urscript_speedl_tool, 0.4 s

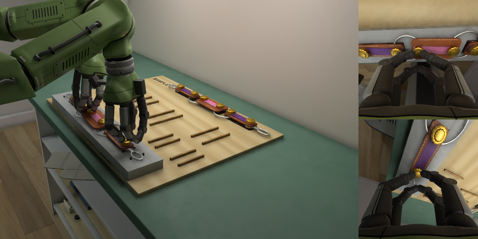R -101 373 687, 11 99 -5, 45 -1 89, 9, tips 17 -13 145, 18 12 146, -18 4 145, -18 -5 145. L -244 371 848, -17 98 -11, 53 0 -85, 9, tips 21 11 145, 18 -14 146, -18 -4 145, -18 5 145. Base. Camera 442, 1 43 90, 100 -2 0

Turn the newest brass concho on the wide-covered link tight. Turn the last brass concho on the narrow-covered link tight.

speedl(in_tool([0.000, 0.000, 0.000, 0.00, 0.00, 0.00]), a=5) # right
rq_move(255) # right
set_thumb([0.000, 0.000, 0.000]) # right
set_index([0.000, 0.000, 0.000]) # right
set_middle([0.000, 0.000, 0.000]) # right
set_ring([0.000, 0.000, 0.000]) # right
speedl(in_tool([0.000, -0.002, -0.001, 0.03, -0.01, 0.14]), a=5) # left
rq_move(255) # left
set_thumb([0.000, 0.000, 0.000]) # left
set_index([0.000, 0.000, 0.000]) # left
set_middle([0.000, 0.000, 0.000]) # left
set_ring([0.000, 0.000, 0.000]) # left
set_base([0.000, 0.000, 0.000])
